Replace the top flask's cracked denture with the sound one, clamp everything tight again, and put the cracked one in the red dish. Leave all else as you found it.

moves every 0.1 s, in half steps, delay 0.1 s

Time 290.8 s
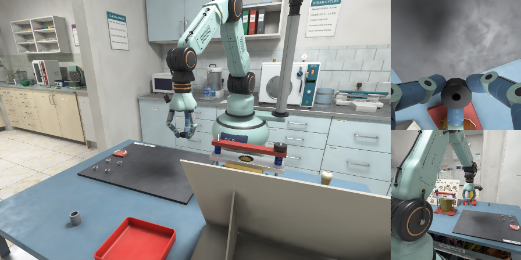C519 R489566422501600500598499519025t500480645i518510645m482510645e532450478

R462560546500536500500
R462562544500538500500
R464564543500538502500
R466566541500536502500
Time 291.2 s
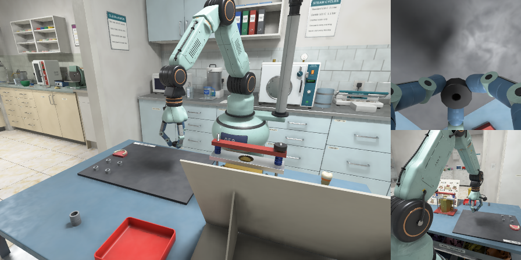C519 R481578431501600500600499494025t500480645i518510645m482510645e526454477

R472562537500532500500
R475556531500530500500
R485534519502520500500
hold
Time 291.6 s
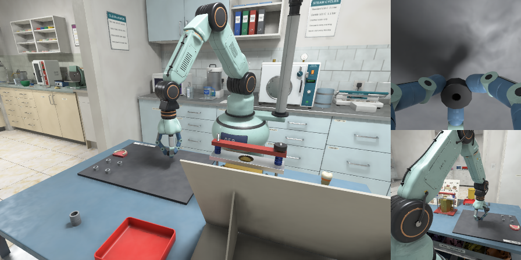C519 R475591438501600500596499471025t500480645i518510645m482510645e518460475

R500500500500500502500
hold
hold
R500520500i484494493
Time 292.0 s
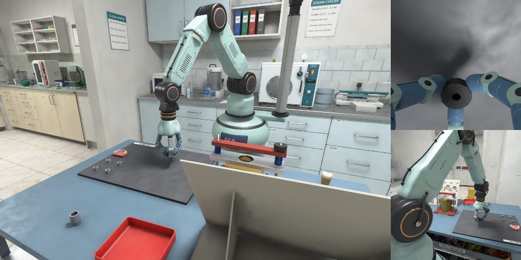C519 R475591439500600500595500470025t500480645i518510645m482510645e517460475

R500538500500498500500
R500538500
R500528500
R500514502
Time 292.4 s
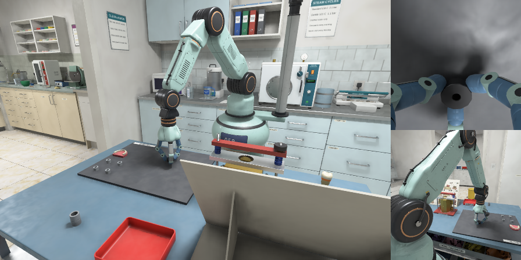C519 R475598439500600500596500471025t500480645i517510646m482510645e515464473

R500504500t500508497i488495495m513493494
R500502500500498500500t500503499i496498499m505498498
Rt500499500i501501500m499501500
Rt500497500i503502500m498502500
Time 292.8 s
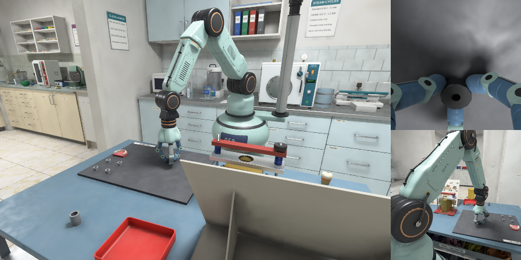C519 R475599439500600500596500471026t500479646i517511646m481510646e514465472

Rt500495500i505503500m496502500
Rt500492501i507504501m494504501
Rt500491501i508504501m493504501
R500498500t500491501i508504501m493505501
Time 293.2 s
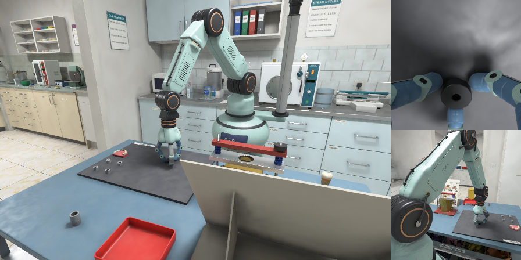C519 R475599439500600500596500472038t500472646i523514645m476513646e514465472

R500480500500502500500t500493501i507503501m494504501
R504458498500506500500t500497501i503501501m498502501
R520444491500516500500t500506499i493496498m507496498
R539442482500528500500t500504500i497499500m503498500
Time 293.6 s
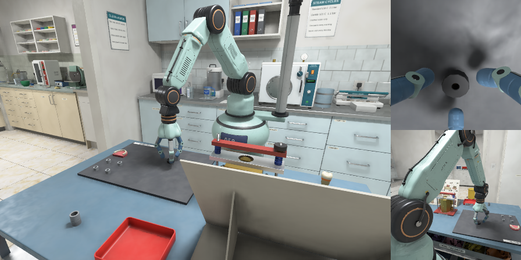C519 R476593438500600500595500468050t500466647i529516646m472517647e516462474

R549444476500536500500t500505498i494497498m506496498
R551446472500538500500t500499500i501501501m499501501
R551448470500538498500t500500501
R551452468500536498500t500499501
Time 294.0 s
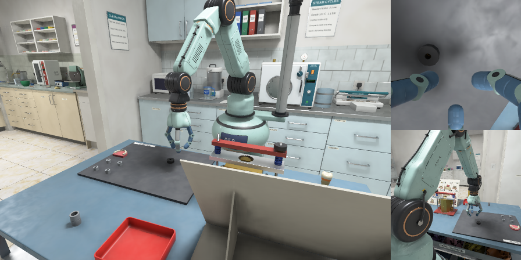C519 R486580433499600500583501444040t500471646i524514646m476514646e526454477

R553452466500536498500
R556454464500536498500m499500500
R556458462500536498500
R554460462500538498500
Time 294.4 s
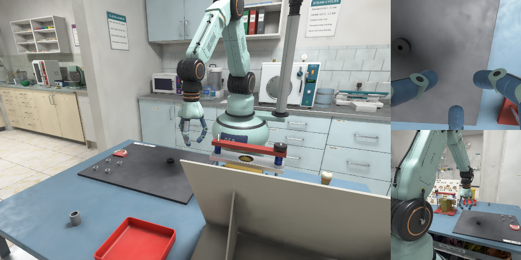C519 R499570425499600500564500423042t500470646i525515646m475515647e535449479

R554460460500538498500
R556460458500536498500
R556462456500536500500
R556464456498538500500
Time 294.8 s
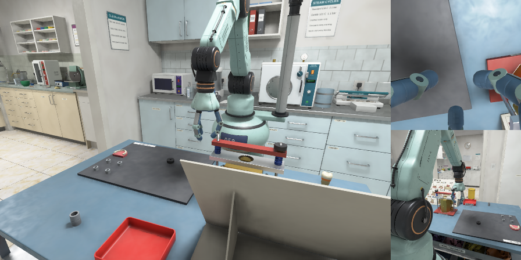C519 R511561416500600501540501408043t500470646i525515646m474515647e542446479

R554466454498538498500
R554468452500538498500
R554470452500536498500
R554472450500536498500
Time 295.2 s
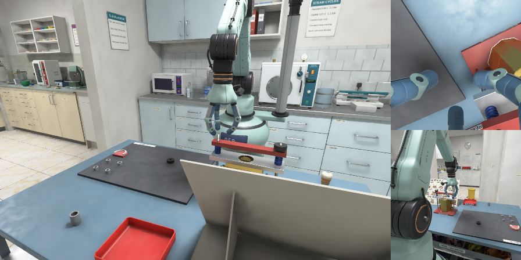C519 R525553405499600500509500400043t500470646i525515646m474515647e548446477

R554472448500538498500
R552476448498536498500
R550478446498536500500
R552478444500538500500
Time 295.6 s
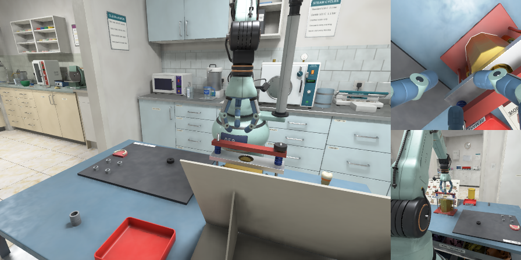C519 R536547393500600500480500402043t500470646i525515646m474515647e552448472

R552482442500538498500
R551486440498536498500
R549488440498536500500
R549490440500536500500
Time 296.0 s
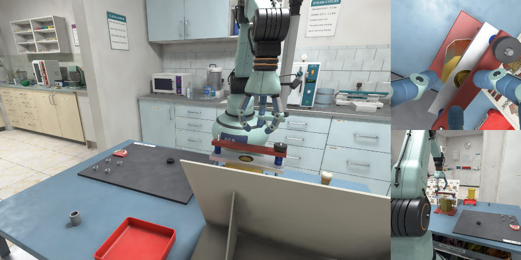C519 R548543380500600500453500412043t500470646i525515646m474515647e556454463

R544494442500534498500
R536498447498530498500
R519498469498516500500
hold
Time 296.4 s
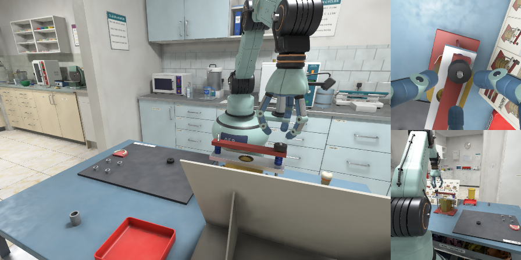C519 R556543370500600500436500423043t500470646i525515646m474515647e558460456

R500500500
R500500502500500500500
hold
R500504500
R500524498
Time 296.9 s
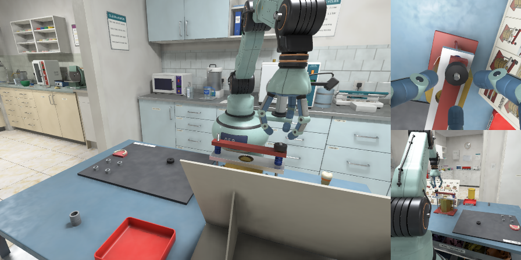C519 R556542370500600500436500423043t500470646i525515646m474515647e559461455

R500542498
R500546498
R500536500
R500520500
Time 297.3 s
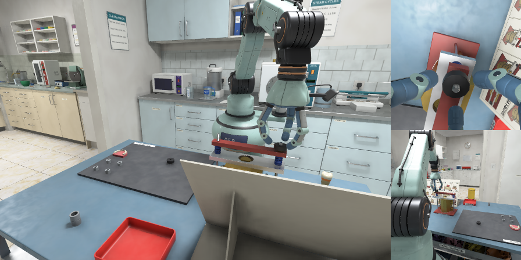C519 R556550369500600500436500423043t500470646i525515646m474515647e559463454

hold
hold
Rt500506500i495497500m505497500
Rt500502499i498498499m503499499
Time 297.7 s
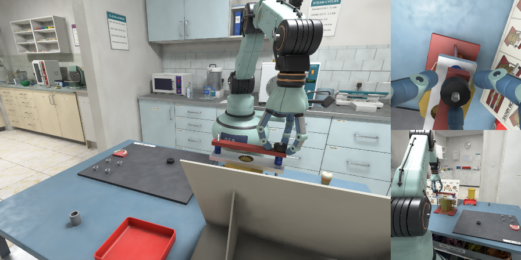C519 R556552369500600500436500423042t500471646i525515646m474515647e559464453

Rt500508497i489494496m511494496
Rt500504500i496498500m504498500
Rt500502501i498499501
Rt500501502i504502502m496502502
